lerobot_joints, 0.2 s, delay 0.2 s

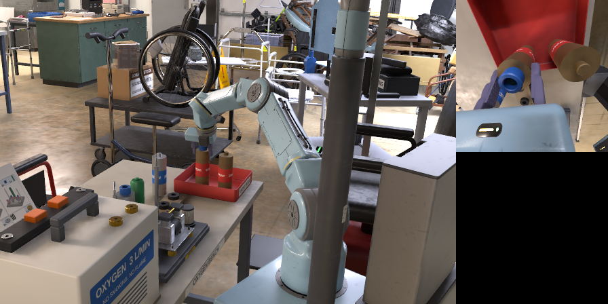R joints 37 59 29 59 -66 69 -132, 690 -343 156, 12 -32 -94, -93 -36 1, 49. Torso joints 499. Base. Camera -419 925 735, 59 -74 -32, -77 -64 4
{"j1.pos": 37.3, "j2.pos": 59.4, "j3.pos": 29.2, "j4.pos": 58.8, "j5.pos": -65.7, "j6.pos": 69.2, "j7.pos": -132.0, "grip.pos": 68, "t1.pos": 498.8, "forward.pos": 0.0, "left.pos": 0.0, "turn_left.pos": 0.0}

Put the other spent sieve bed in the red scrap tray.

{"j1.pos": 37.4, "j2.pos": 59.8, "j3.pos": 29.1, "j4.pos": 59.4, "j5.pos": -65.7, "j6.pos": 67.9, "j7.pos": -130.9, "grip.pos": 55, "t1.pos": 498.8, "forward.pos": 0.0, "left.pos": 0.0, "turn_left.pos": 0.0}
